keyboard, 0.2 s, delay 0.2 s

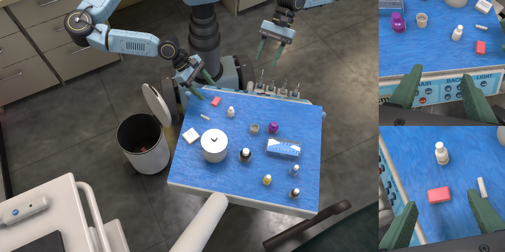R -12 921 644, 57 74 -35, -52 0 -85, 66. L 202 847 708, -38 70 -61, -85 0 52, 51. Camera 1743, -7 88 47, 100 8 0

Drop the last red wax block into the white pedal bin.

R> d1 q1
